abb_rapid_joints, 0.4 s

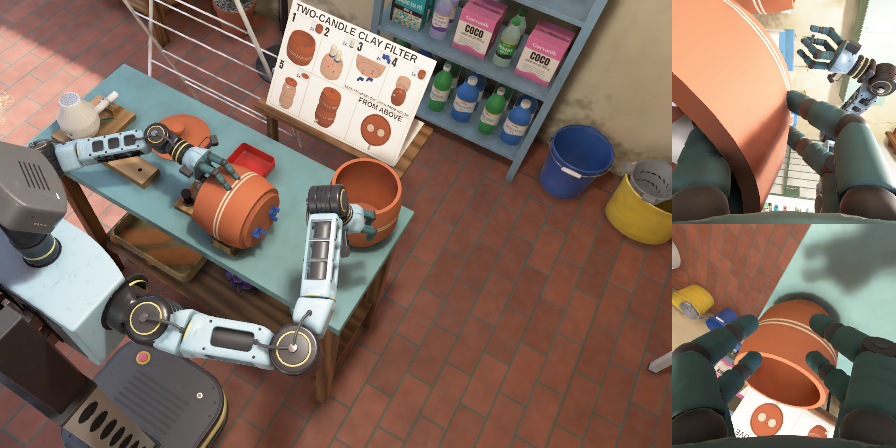R joints 107 77 -94 104 -103 85 83, 522 -428 1050, 38 -17 -91, -47 81 -35, 40, tips 18 -28 131, 19 28 131, -19 28 131, -19 -28 131. L joints 51 30 -58 93 -55 43 -67, 486 -88 1027, 0 -99 -13, 0 -13 99, 0, tips 19 6 129, 19 -10 130, -19 -10 131, -19 6 130. Torso joints 678. Base. Camera -137 -693 2194, 48 23 -85, 52 -85 6
T_ROB_R: MoveAbsJ [106.8,77.4,-94.0,103.5,-102.6,84.9,82.6], vmax, fine, tool0;
T_ROB_R: g_MoveTo 40.3;
T_ROB_R: Set_thumb [18.4,-28.1,130.9];
T_ROB_R: Set_index [18.6,28.4,131.1];
T_ROB_R: Set_middle [-18.6,27.7,130.6];
T_ROB_R: Set_ring [-18.6,-28.4,130.9];
T_ROB_L: MoveAbsJ [50.5,29.6,-58.0,93.0,-55.4,42.8,-67.2], vmax, fine, tool0;
T_ROB_L: g_MoveTo 0.2;
T_ROB_L: Set_thumb [18.9,5.9,129.0];
T_ROB_L: Set_index [18.6,-10.4,130.5];
T_ROB_L: Set_middle [-18.6,-10.1,130.9];
T_ROB_L: Set_ring [-18.6,6.3,130.3];
Set_torso [678.4];
Set_base [0.0,0.0,0.0];

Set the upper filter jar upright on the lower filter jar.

T_ROB_R: MoveAbsJ [106.9,78.0,-93.9,104.3,-102.7,84.8,82.8], vmax, fine, tool0;
T_ROB_R: g_MoveTo 40.7;
T_ROB_R: Set_index [18.6,28.4,131.4];
T_ROB_R: Set_middle [-18.6,27.6,130.6];
T_ROB_R: Set_ring [-18.6,-28.3,130.9];
T_ROB_L: MoveAbsJ [67.7,32.2,-66.1,96.6,-64.5,45.8,-45.9], vmax, fine, tool0;
T_ROB_L: g_MoveTo 0.0;
T_ROB_L: Set_thumb [18.7,-19.1,112.3];
T_ROB_L: Set_index [18.6,30.6,97.1];
T_ROB_L: Set_middle [-18.6,31.6,96.6];
T_ROB_L: Set_ring [-18.6,-33.0,96.5];
Set_torso [679.3];
Set_base [-0.1,0.3,0.0];
